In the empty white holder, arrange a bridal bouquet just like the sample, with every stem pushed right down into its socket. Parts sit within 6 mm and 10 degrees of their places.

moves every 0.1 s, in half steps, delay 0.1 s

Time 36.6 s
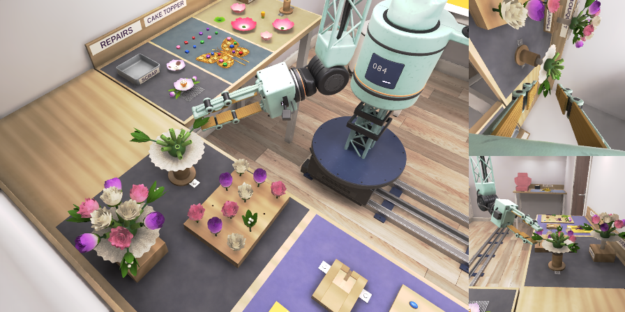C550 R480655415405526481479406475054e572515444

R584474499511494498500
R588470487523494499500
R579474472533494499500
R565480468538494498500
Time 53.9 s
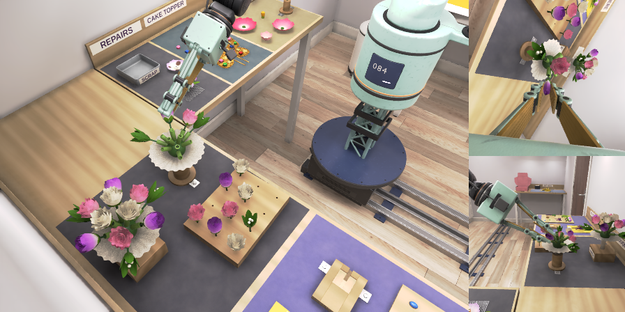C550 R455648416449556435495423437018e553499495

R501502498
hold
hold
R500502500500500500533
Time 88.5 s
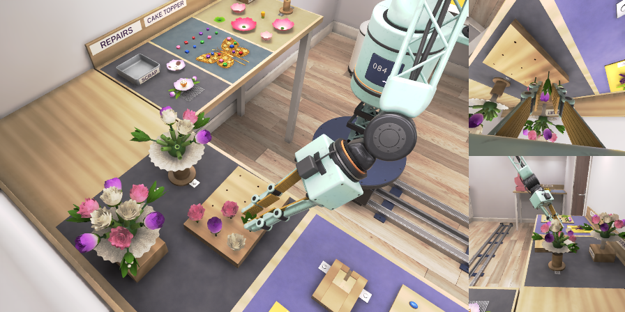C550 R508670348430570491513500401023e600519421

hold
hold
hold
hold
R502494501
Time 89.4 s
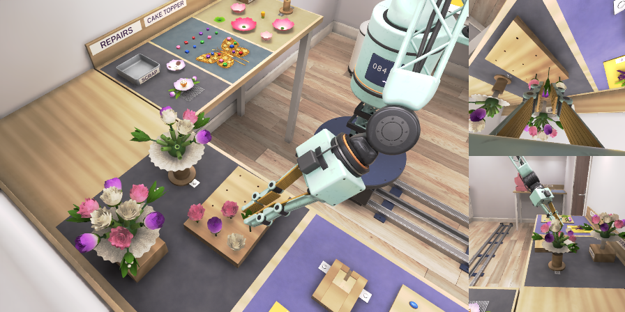C550 R508662348429570491513500401019e602514425

R485416497519486508500
R479434495528482513500
R477450494532480513500
R474466491532480513500
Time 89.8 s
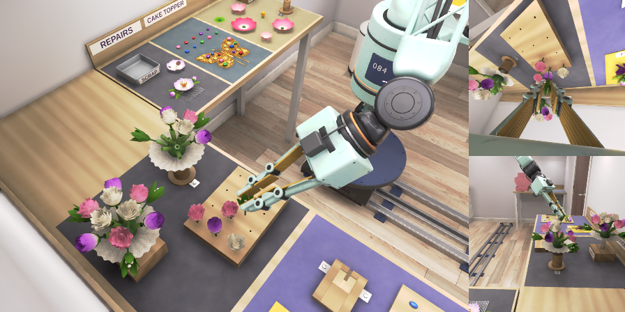C550 R504648347426567493525518405019e604508429

R472474495534482512500
R471480496535482510500
R468482500535484510500
R464488502534484507500
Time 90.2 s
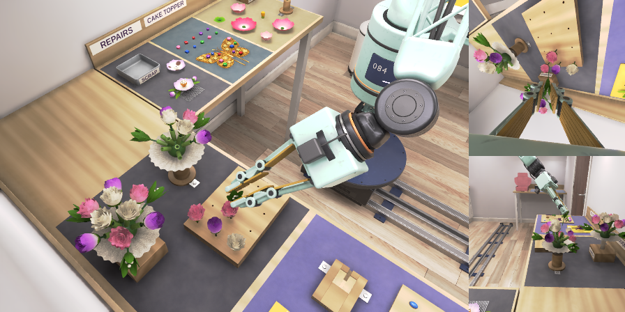C550 R499643346423564500535542416019e603511426

R463492503534484507500
R464496506535484506500
R464500506537486504500
R463504508538486502500
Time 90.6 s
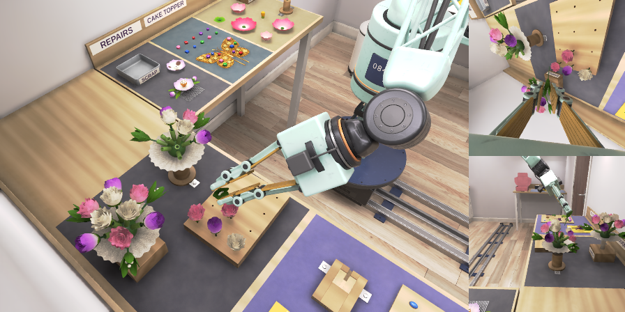C550 R490642348421561508543565437019e600517424

R463508511538486502500
R464508516538486502500
R466512517537488499500
R466516520537488497500
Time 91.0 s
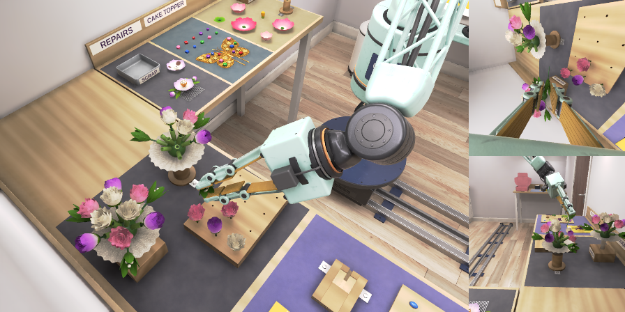C550 R483644350420558516548577458019e595524421

R468518524538490495500
R465522532536490494500
R462526539535492493500
R468526546526496494500
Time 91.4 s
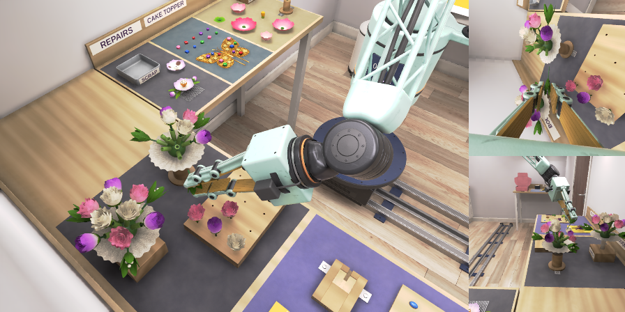C550 R475649358422557526556582485019e590531419

R474522543517500497500
R484514533508500499500
R491508520
R499502509
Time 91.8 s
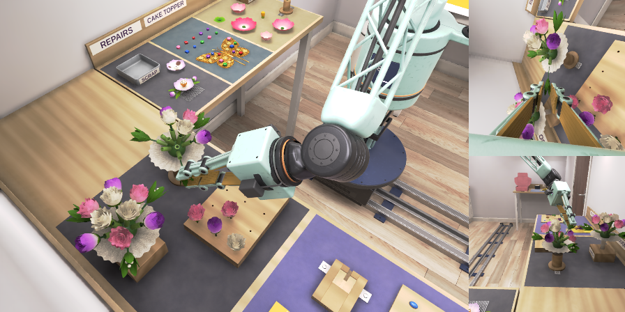C550 R472652364423556529556582490019e586533420

hold
R500502500500502500500
hold
hold
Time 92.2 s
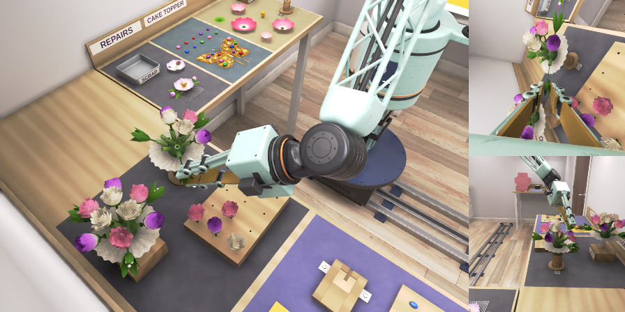C550 R472652364423557530556582489019e586533419

R499500502
R498502506498500499500
R493506517
R491508526
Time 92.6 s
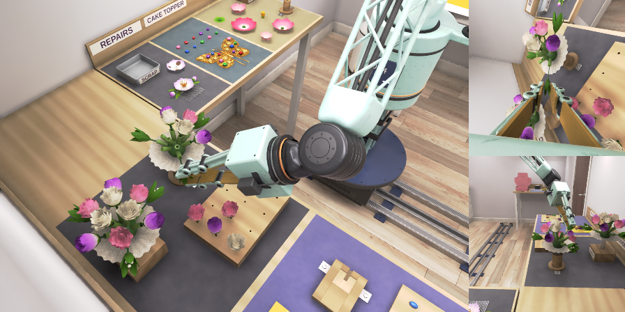C550 R471653366423557530557582489019e585532420

R489510529
R490510527
R492508521500500500500
R496504517
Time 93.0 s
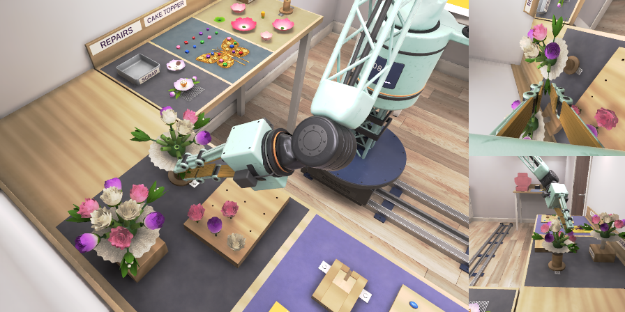C550 R470654371423557529556582489019e583530423

R499502509
hold
hold
R500500500500500500500
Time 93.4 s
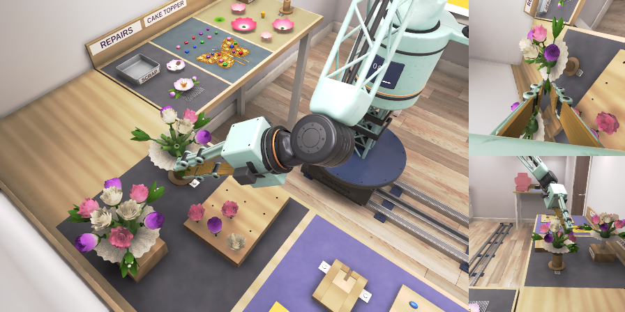C550 R470654372423557529556582489019e583530423

hold
hold
hold
R500500500
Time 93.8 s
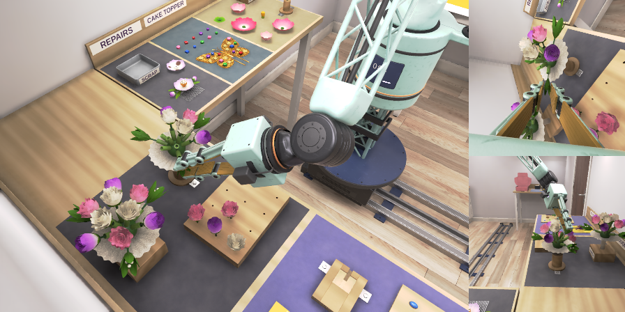C550 R470654372423557529556582489019e583530423

hold
hold
hold
R500500500500500500534
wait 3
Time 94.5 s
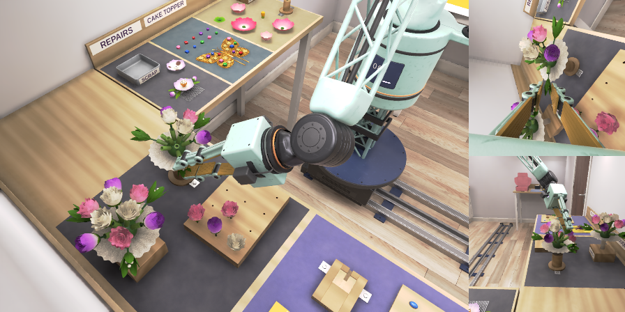C550 R470654372423557529556582489037e584530423

hold
hold
hold
hold
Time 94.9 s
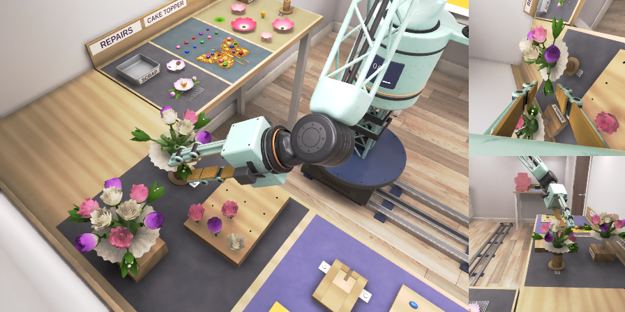C550 R470654372423557529556582489053e584530423

hold
hold
hold
R501498498500502500500
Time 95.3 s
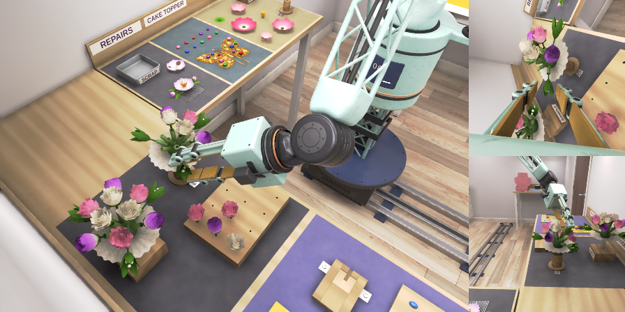C550 R470654372423557529556582489053e584530423

hold
hold
hold
hold
R510494497
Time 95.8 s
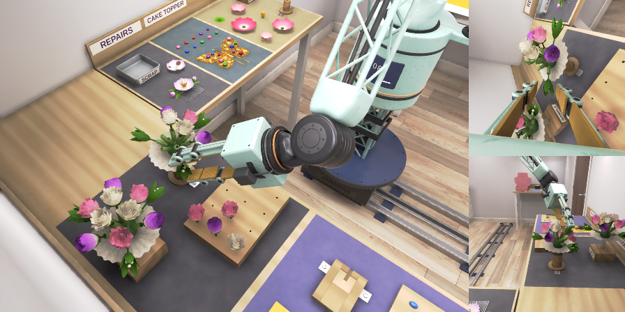C550 R470654371423557529556582489053e584530423

R523482492
R548466480497500500500
R568456470492500501500
R570460467480504503500
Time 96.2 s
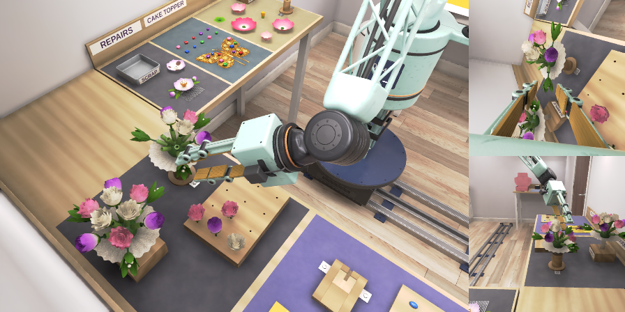C550 R479648368422557527556582487053e590524423

R559470469469510505500
R547484472463512503500
R543488474463514503500
R539490476463514503500
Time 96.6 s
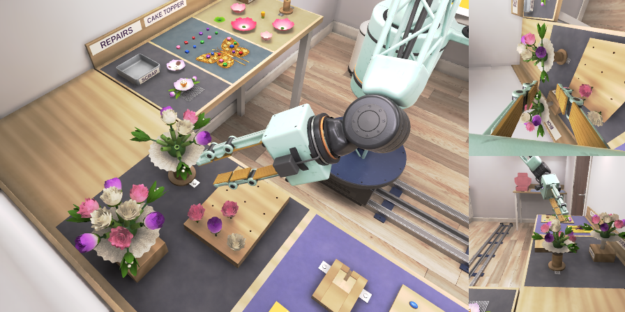C550 R490643362422559519550578463053e598516425

R539494473463514501500
R540496475464514499500
R539496473464514499500
R539500473464514499500
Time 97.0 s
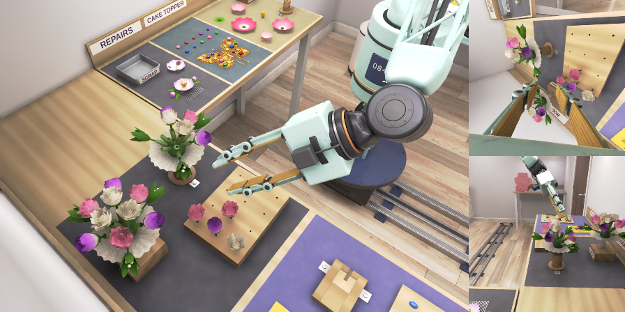C550 R498642356422562511544566439053e603512426

R539502473464516499500
R538504471465516497500
R537508472465516494500
R537510472465514494500
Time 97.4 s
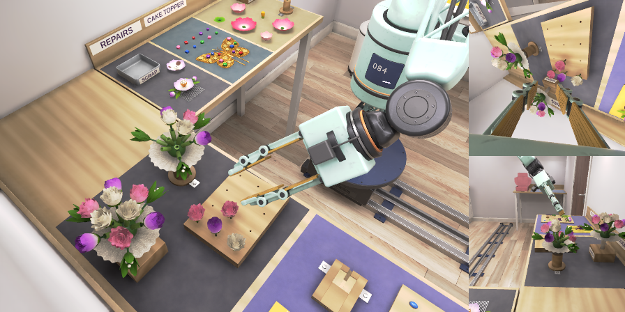C550 R507643350424565503535545418053e607509427

R534512473465516494500
R534518470466516493500
R531522470467518491500
R528526471467518491500
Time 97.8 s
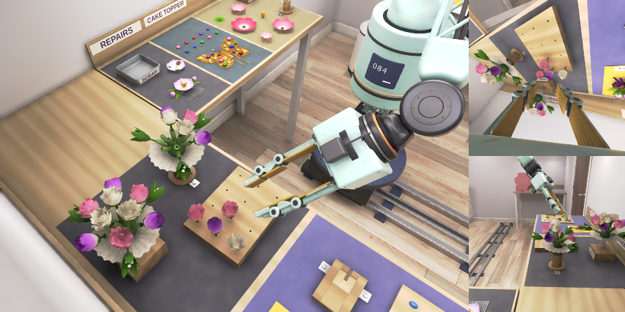C550 R513647345426567497527525407053e609509426

R521534471467518491500
R506548470470518491500
R491560471474516491500
R480556481485510494500
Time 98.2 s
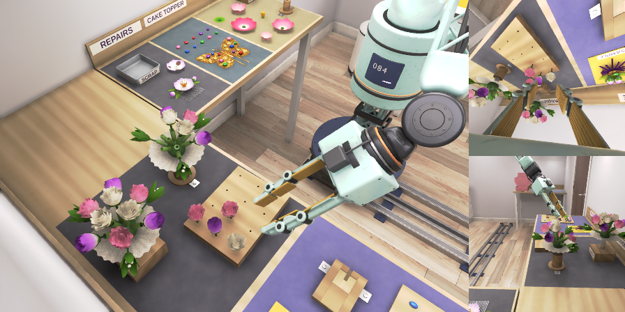C550 R515656338429570492514503401053e608514422

R477536491
R485514497
hold
hold
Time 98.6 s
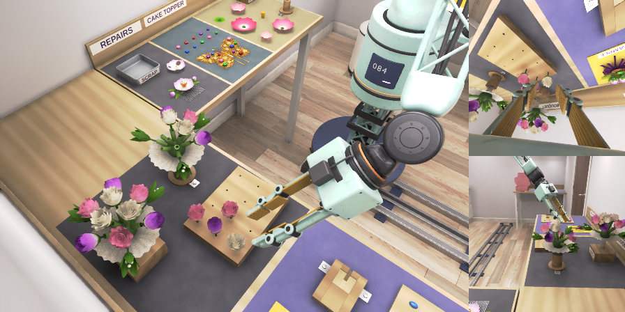C550 R511661337430571491513500401053e605517420

hold
R484516498500500500500
R471530496
R457544494
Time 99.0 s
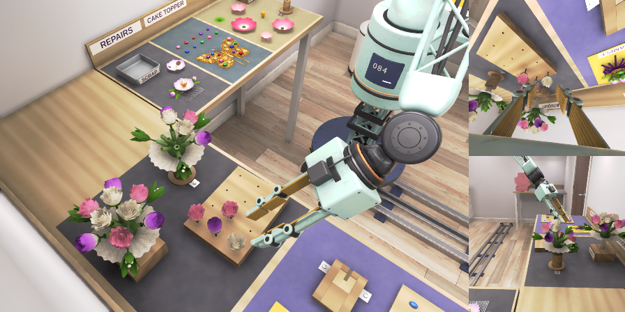C550 R509664337430571491513500401053e603520419

R456544496
R462536495
R471530496499498502464
R482516497
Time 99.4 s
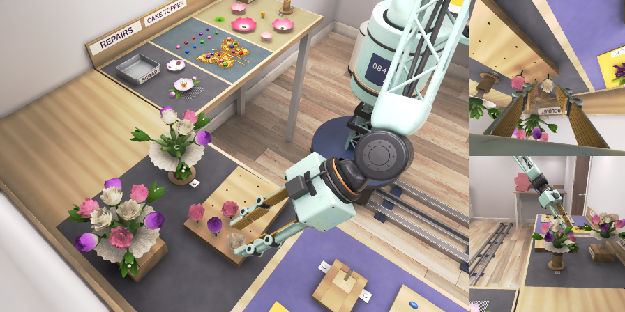C550 R501671336430571492512501401053e597527417

R488510499
R494506498
R497506500
hold
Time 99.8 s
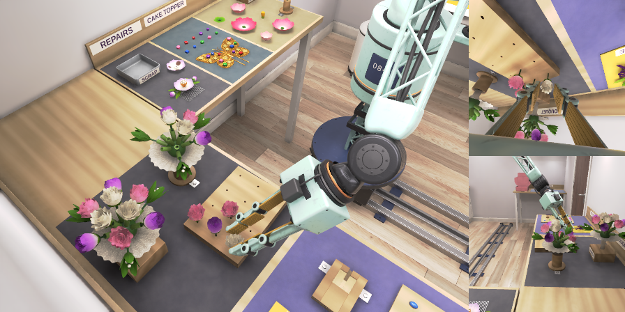C550 R499672335430570491513500401037e596528417

hold
hold
hold
hold
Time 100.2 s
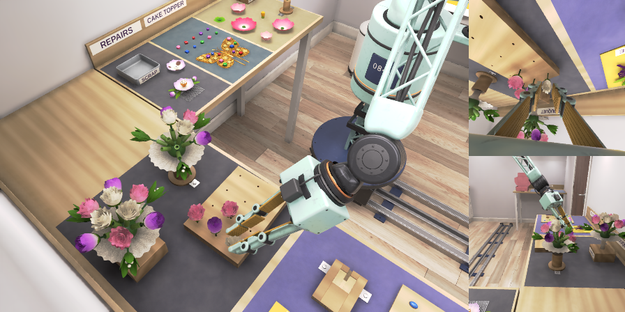C550 R499672335429570491513500401028e596528417

hold
hold
R500496503
R500484503
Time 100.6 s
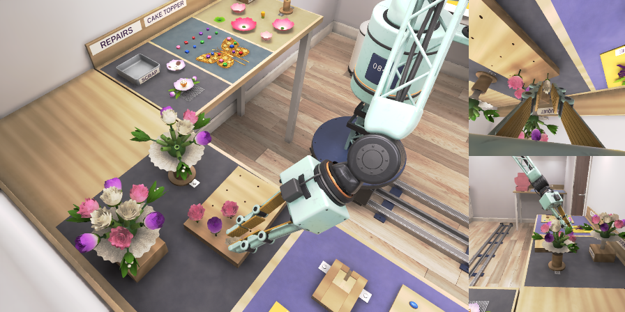C550 R499672335429570491513500401024e596528417

R499456502
R498430503498500499500
R492408519494494501500
R480404535490486503500
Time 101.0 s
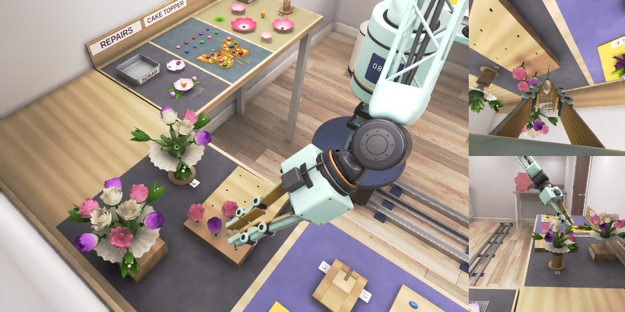C550 R499659337429570489514499401023e598519423

R468416546488478504500
R462432549487474501500
R460446553490474497500
R460452553490474493500
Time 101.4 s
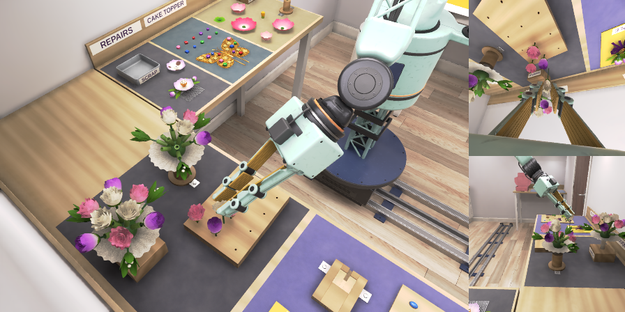C550 R491644347431566471531491405023e594503440

R456456552491474491500
R445454557495474489500
R436448562499472487500
R430448568503470485500
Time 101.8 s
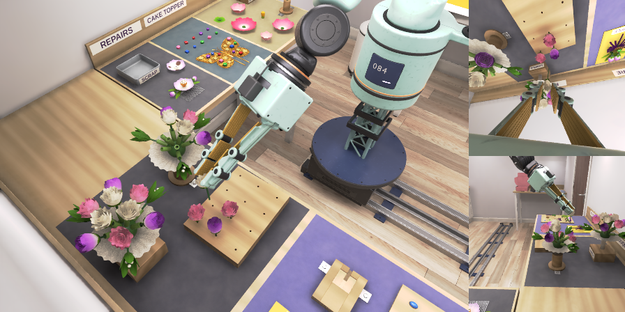C550 R481634358442569457547485413023e586493458

R426448570505470486500
R423450570507468490500
R425454567509470491500
R436466555512474494500
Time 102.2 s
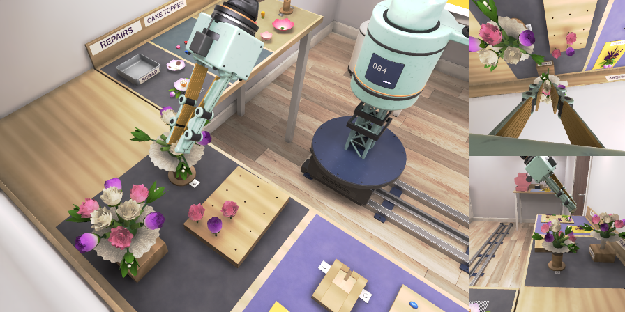C550 R466624373459576450564485425023e575490474

R450478543516480494500
R455490539521486498500
R453506552526490499500
R458524556526494499500
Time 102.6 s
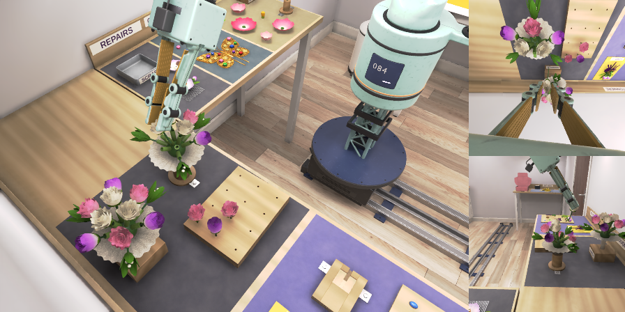C550 R456622383468584456573492432023e568493478

R474542543520498497500
R493542524511500498500
R503532510
R505520503
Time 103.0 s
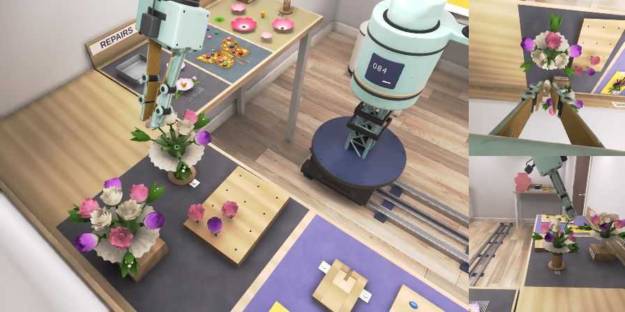C550 R453630389470588464574497432023e564497477

hold
hold
hold
R501504498
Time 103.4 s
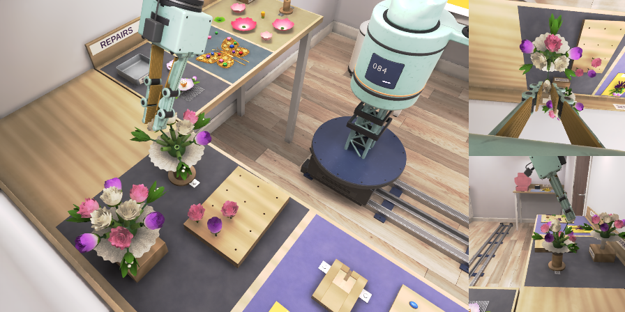C550 R453630389470588464573497432023e564497477

R503508500
R505518503
R507526507
R507530507
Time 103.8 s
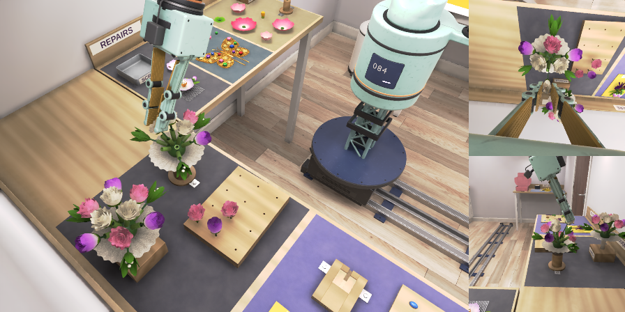C550 R454634390470588464573497432023e563498477

R507530507
R505522506
R504516505
R502508501
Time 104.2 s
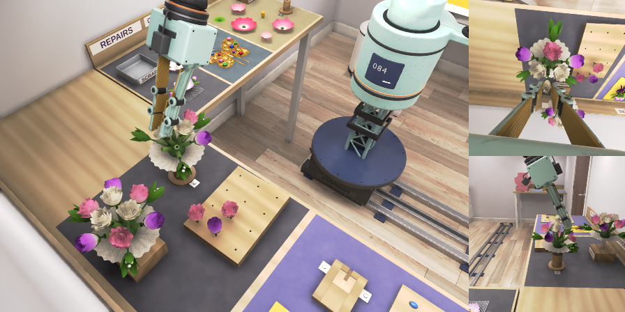C550 R455639391470588464573497432023e563498476

hold
hold
hold
R502502501500500500530
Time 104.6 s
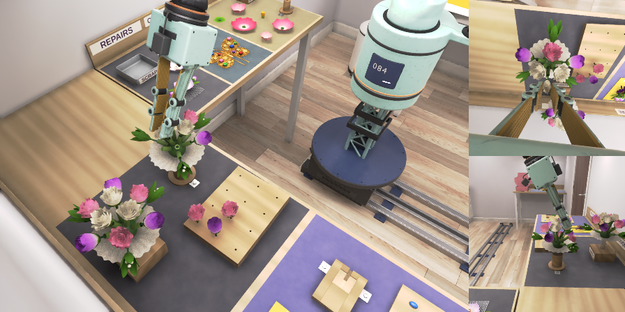C550 R455639391470588464573497432023e563499476

hold
R500502500
hold
hold
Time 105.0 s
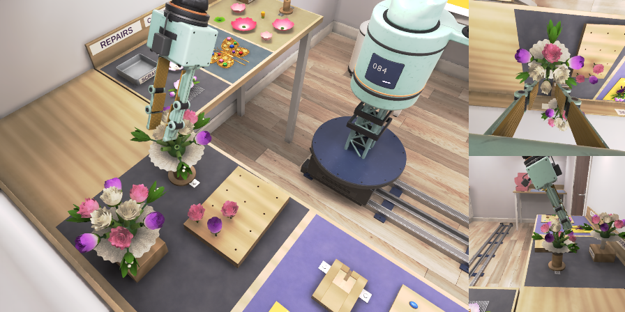C550 R455639391470588464573497432053e563499476

hold
hold
hold
hold
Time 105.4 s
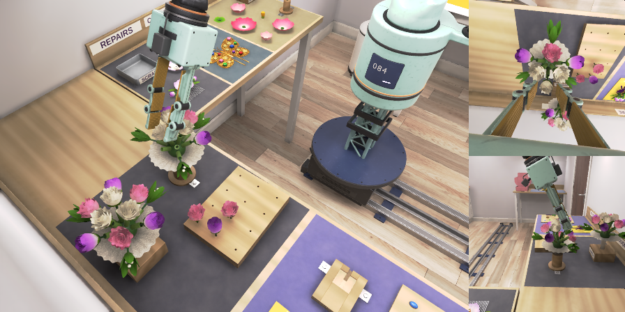C550 R455639391470588464573497432053e563499476

R505486506
R511470513
R525440520500502500500
R537424517501506498500
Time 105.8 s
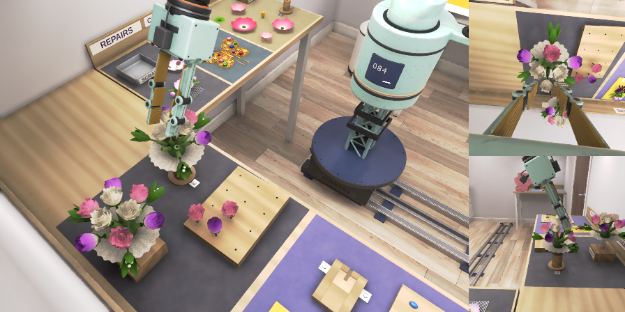C550 R457633394469588464573497432053e566494479

R555428492502514494500
R564448462504522488500
R561482442508528486500
R551498438510532485500
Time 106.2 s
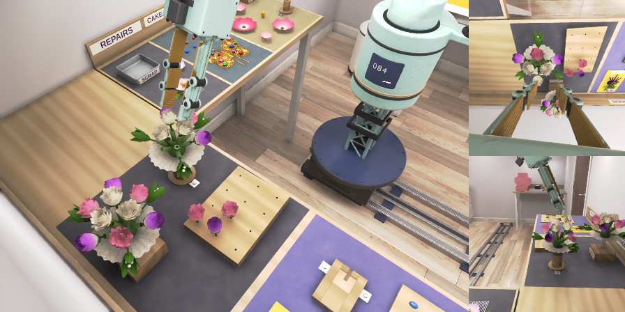C550 R469622388470590469563494422053e576488477

R546510439511536488500
R542520437512536494500
R541524439513538499500
R538526439512538504500
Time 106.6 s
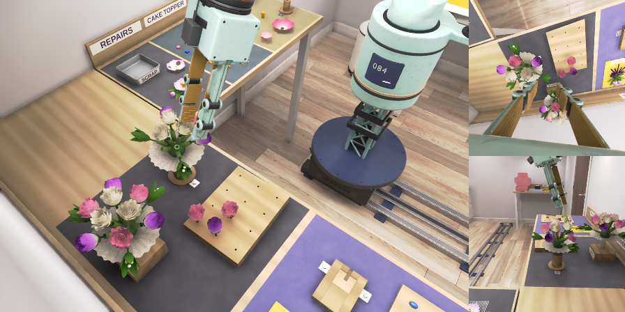C550 R478625376469594485540498409053e580493463

R536532442510538507500
R534532446509538511500
R530536448508538513500
R528538451507536517500
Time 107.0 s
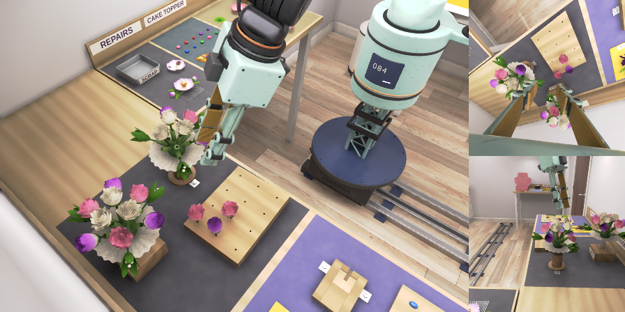C550 R485631364462592501514506401053e584502447

R525540454505534521500
R524540456503532524500
R519542460501532526500
R515544462500532527500
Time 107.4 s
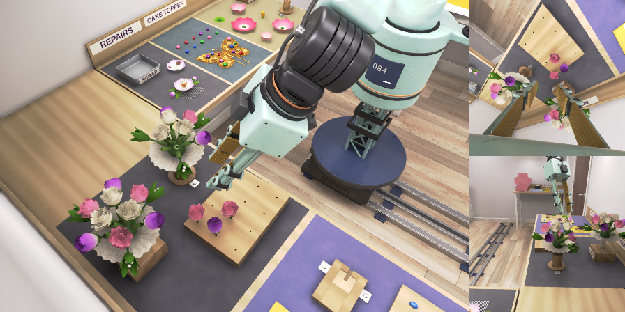C550 R490639355450586514488509401053e589513432

R514550463499530529500
R509554467498528530500
R497568473497524528500
R482580480497520525500
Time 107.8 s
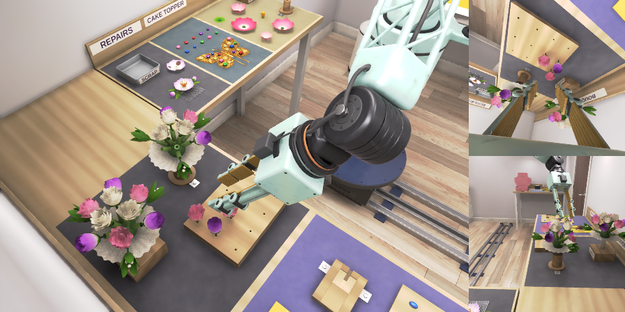C550 R492650348439575524467503406053e593529418

R473570493498512516500
R475544504499504509500
R483516507
hold
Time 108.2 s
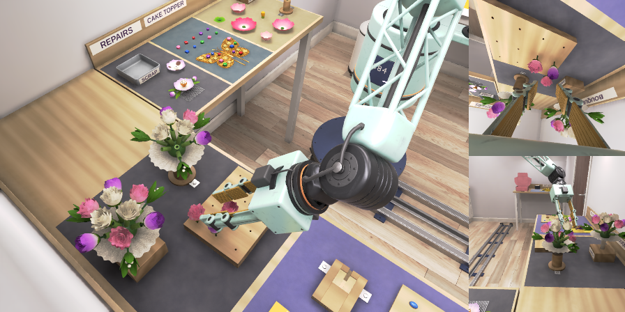C550 R487661348435571528461500408053e590539413

hold
R502498501500500500500
hold
hold
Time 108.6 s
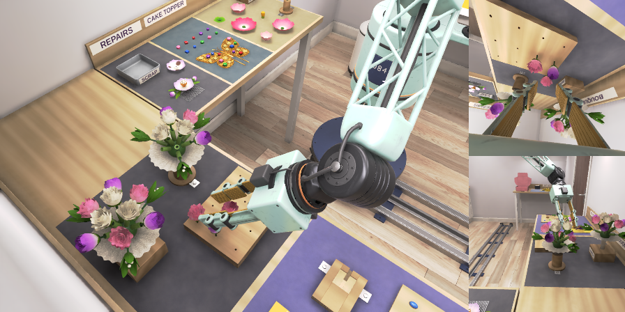C550 R487661348435571527461500408053e590539413

R485514507
R472532512
R460546518
R458546517
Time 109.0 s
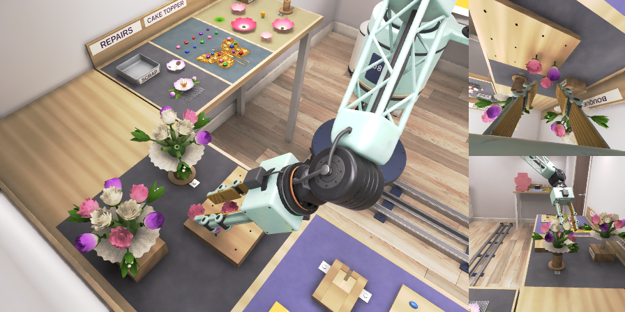C550 R482666350435571528461500408053e586543413

R465538514
R473530510500500500464
R484518508
R489512505
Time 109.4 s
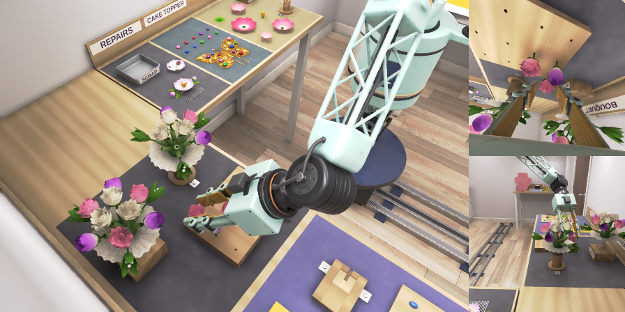C550 R476673353435571528461501408053e582548413

hold
hold
hold
hold
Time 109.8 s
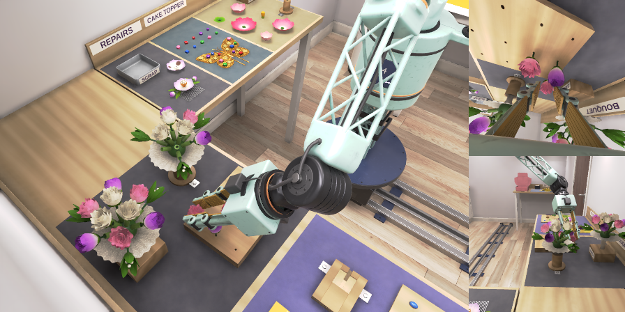C550 R475673353435571528461500408035e582548413

hold
hold
hold
hold
